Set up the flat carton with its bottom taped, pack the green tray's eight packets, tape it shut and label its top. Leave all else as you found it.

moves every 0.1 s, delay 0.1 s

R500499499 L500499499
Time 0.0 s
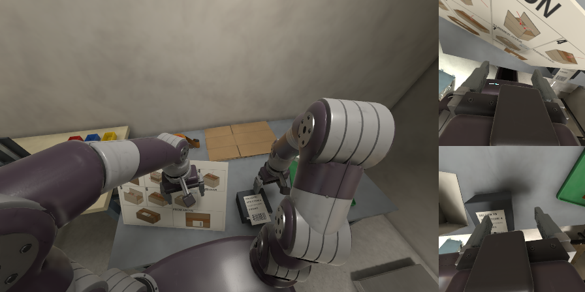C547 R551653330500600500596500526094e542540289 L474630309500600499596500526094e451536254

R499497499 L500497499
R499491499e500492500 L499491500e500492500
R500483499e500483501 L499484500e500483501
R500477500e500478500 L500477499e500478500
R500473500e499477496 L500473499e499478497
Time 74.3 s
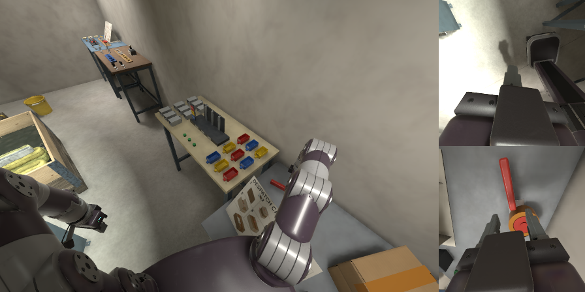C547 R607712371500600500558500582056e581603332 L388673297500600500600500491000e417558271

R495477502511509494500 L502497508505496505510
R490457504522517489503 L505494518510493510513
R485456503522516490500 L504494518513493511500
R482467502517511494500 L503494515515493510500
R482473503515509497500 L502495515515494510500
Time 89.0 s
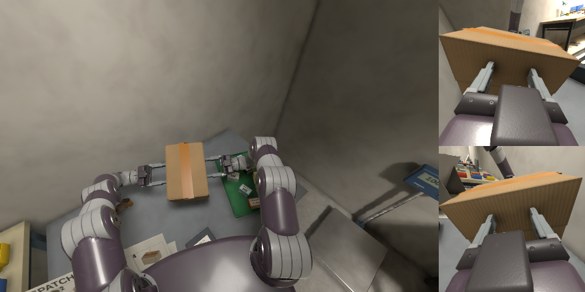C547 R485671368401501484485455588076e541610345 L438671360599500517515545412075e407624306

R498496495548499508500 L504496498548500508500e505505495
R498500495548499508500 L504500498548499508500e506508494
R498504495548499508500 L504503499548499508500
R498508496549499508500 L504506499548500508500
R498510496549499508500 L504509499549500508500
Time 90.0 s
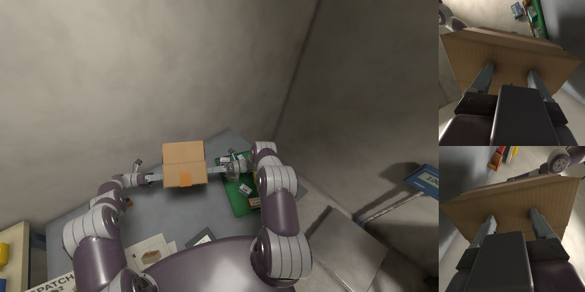C547 R485676366401500484512431428076e542618342 L439677358599500515489569572075e411638301

R498527496547499506500 L504526498547500509500
R498533496542497496500 L504532498540502515500
R499537496535497486500 L503536498529502522500e493474516
R500536497522497480500 L502536499514501525500
R499532497510498478500 L502532498503501524500
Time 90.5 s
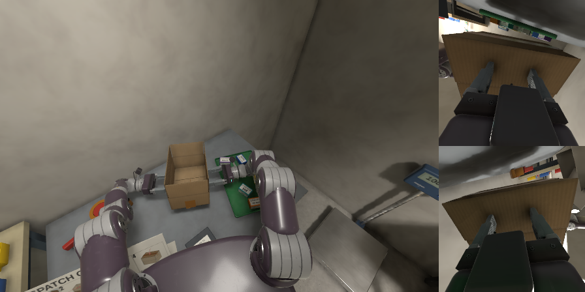C547 R486692365402513484515495401075e542624340 L439691358598512515484506599076e410643301

R498525497504499484500 L502525500499500517500
R498516497501499491500 L502516500498499510500
R503509499 L498509498
R511500501500500498500 L491501497
R524485504 L477486495
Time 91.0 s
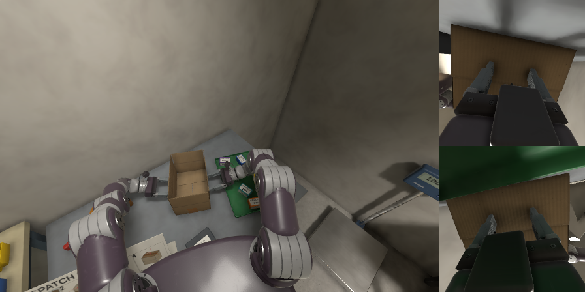C547 R487704365408536485516500401075e540622340 L438703357592537515484501599075e411637303

R532474505 L468474493
R523480503 L477479494
R509492500
hold
hold
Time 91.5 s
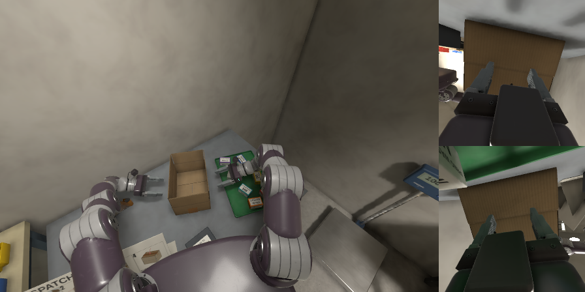C547 R498696367408537485516500401075e547616341 L427696356592537515484501599075e405633302

R512498502496522500500 L488488511500478495494
R526497504492544500497 L476477522498456490487
R535497501489551500500 L471471521496449486500
R537498500487549501500 L471470520495451482494
R537498501486547504500 L472468519494454479500
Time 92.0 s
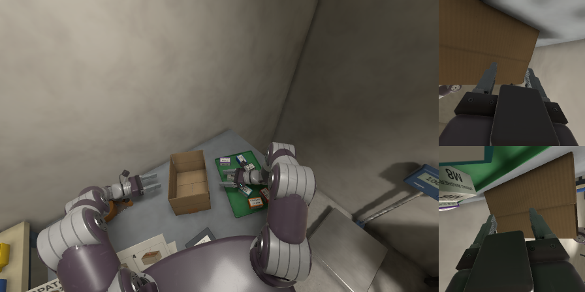C547 R507696369412538528466490407072e554608334 L420688363577527557439509579062e403621295

R536499501485545507500 L476466517493458476494
R537498499485543509500 L482464512493462473500
R537497497485541510500 L489462506493465471494
R537497496484540512500 L497462500493468468500
R537498495484539514500 L504465497492471466493
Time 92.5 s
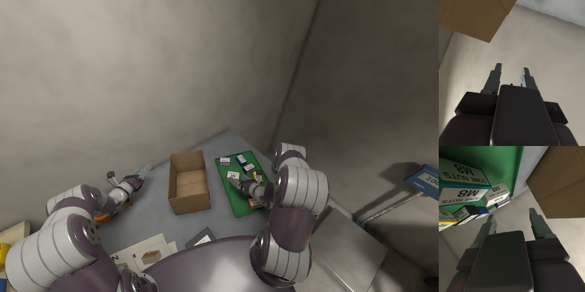C547 R526695368452545575413462468072e555600326 L408670371525515596416552514044e412600289

R537498495485538516500 L510468494491474465500
R536498494485539517497 L516471491491475463494
R535498493485539518500 L521476487490476462500
R535498493486540519500 L525480485488477461494
R535498492486541521500 L528485484487478460500
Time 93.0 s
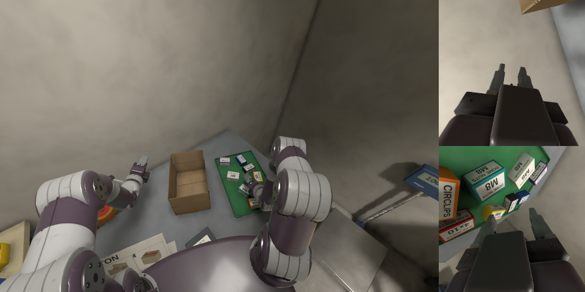C547 R546694365494561579433438542072e551591325 L414654367490528595471591470031e431576283

R534499491486541521500 L531489482485479461494
R532500490483535518500 L533494481478485469500
R530500490480527515500 L535498479472492477493
R530500490479523514500 L535501476468495482500
R530500490479522513500 L536503475466495484496
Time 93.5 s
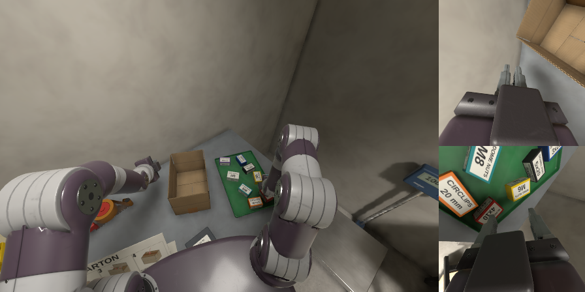C547 R566695359514586549503450587069e555576322 L432650356490572569541566437012e444554271

R530501489479522512497 L536506475465495488500
R529502490480523512500 L535508475467492490494
R528504490480523512500 L534509477476482485500
R528507489481523511500 L534511479485470481500
R525513490487521507500 L533513480489464479500
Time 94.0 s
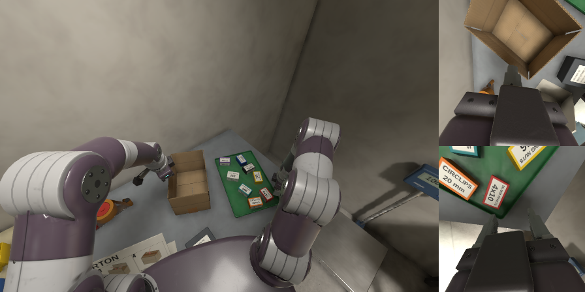C547 R579697353505599512544487589066e565575323 L449654344502597525564518425000e447552276

R519517494495518503500 L530513482491465480500
R511511497499511500500 L518508489494478488500
hold
R500499500 L499500499
L499500499500500499500
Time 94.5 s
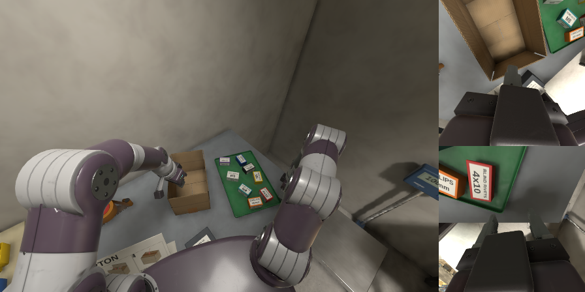C547 R588703350499600499567501575066e572582326 L461659337517597516592490462000e448553278

hold
hold
L499499499
hold
R498498498 L498499499
L498500498
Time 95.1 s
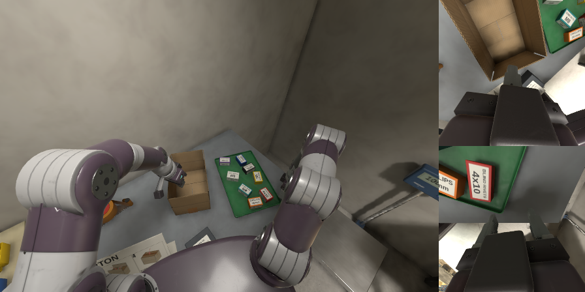C547 R588703350500600500566500575066e572583326 L461659337518597516592489462000e448554278

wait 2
L499499499
hold
R499497499 L499497499
R499491499e500492500 L499491499e500492500
R499483499e500484500 L499483498e500484500
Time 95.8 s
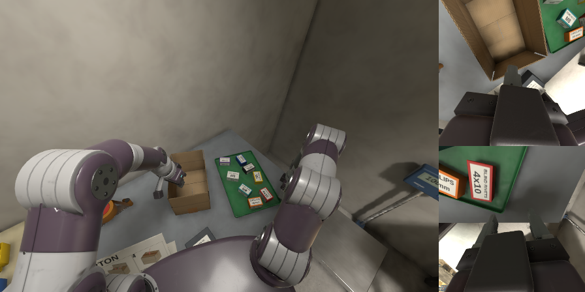C547 R588703350500600500566500575066e572582325 L461659337518597516592489462000e448553278

R500476499e500478499 L499477498e500479499
R500473498e499476498 L499474498e500478498
R499476499e500478500 L500476499e500479499
R499479499e500480501 L500479499e500480501
R500479499e500480500 L499479499e500479501
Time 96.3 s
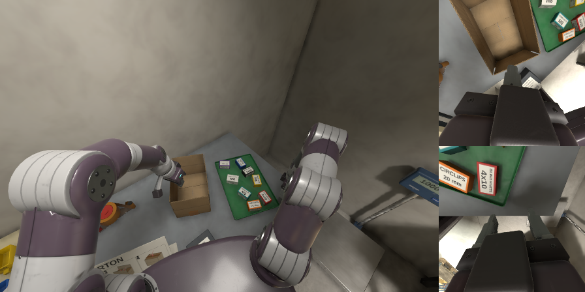C547 R588701350500600500566500575066e572581325 L461657337518597516592489462000e448553277

R500479499e500480500 L499479499e500479500
R499479499e500480501 L499480498e500480501
R499483499e501484502 L499484498e500482503
R499491499e501491502 L499491499e500489504
hold
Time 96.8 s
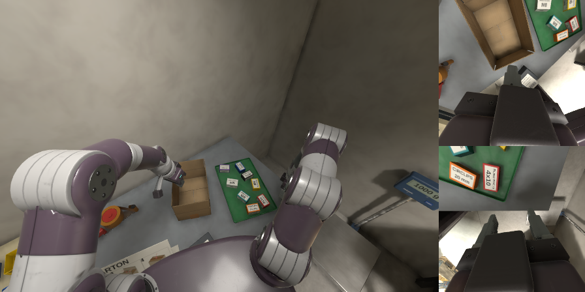C547 R588702350500600500566500575066e572582325 L461658337518597516592489462000e448553278

hold
hold
hold
L499499498
B500500505
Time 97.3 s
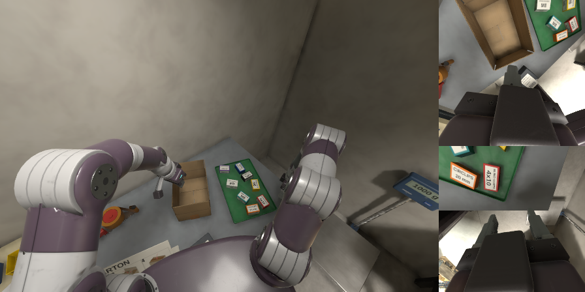C547 R587703350500600500566500575066e572582325 L461659337518597516592489462000e448553278

B499499517
B499497532
B498496545
B498495555
B498494564
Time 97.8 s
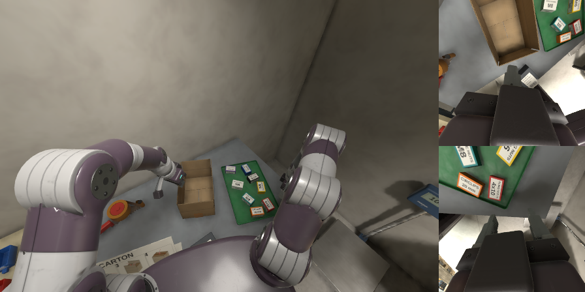C547 R587703350500600500566500575066e570582327 L461659337518597516592489462000e447553277

B497494571
B497494574
B497494573
B498494570
B498494565
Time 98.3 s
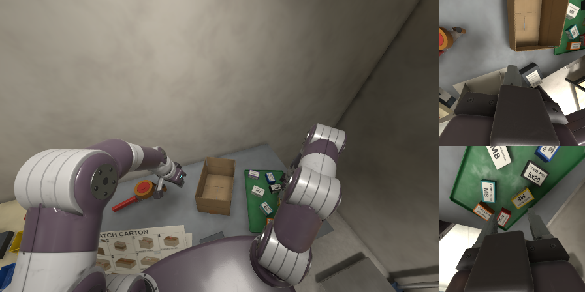C547 R588703350500600500566500575066e572582326 L461659337518597516592489462000e448553278

B498495556
B498496545
B499497532
B499498518
hold
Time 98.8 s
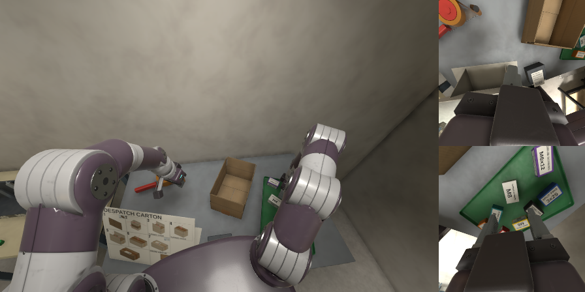C547 R588703350500600500566500575066e572582325 L461659337518597516592489462000e448553278

hold
hold
hold
R501520498
R503543498
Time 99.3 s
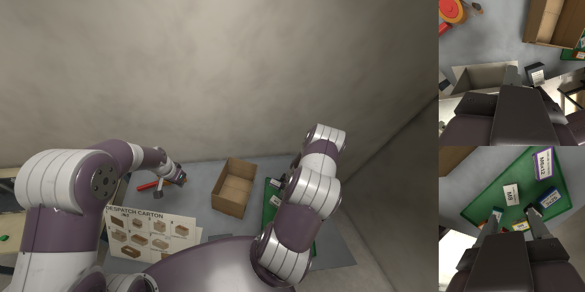C547 R587703350500600500566500575066e572582325 L461659337518597516592489462000e448553278

R502554498
R501554499
R500548498
R499539497
R498527498
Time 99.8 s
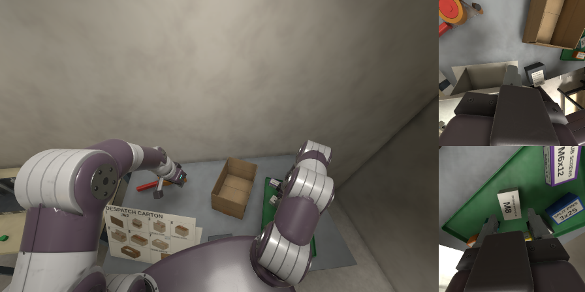C547 R588729350499600499566501575066e576606331 L460659337518597516592489462000e448553278

R499516499501501499497
R500507499501501499497
R499501499500500500497
R499499499
R500499499501500500497
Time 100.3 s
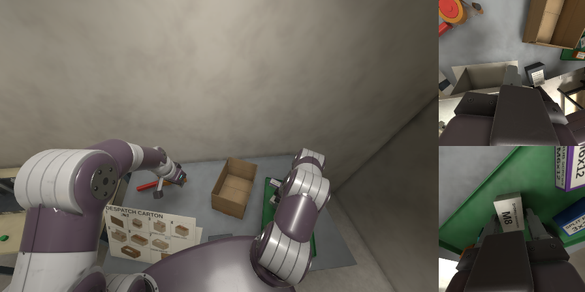C547 R588738350500600499567500574060e576614332 L461659337518597516592489462000e448553278

hold
R499498499500500500497
hold
R499499499500500500497
R500499499
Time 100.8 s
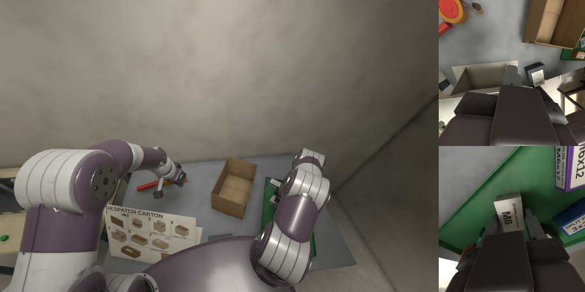C547 R588738350500600500567500574054e576614332 L461659337518597516592489462000e448553278

R500499499500500500497
hold
R499499499500500500497
hold
R500499499500500500497
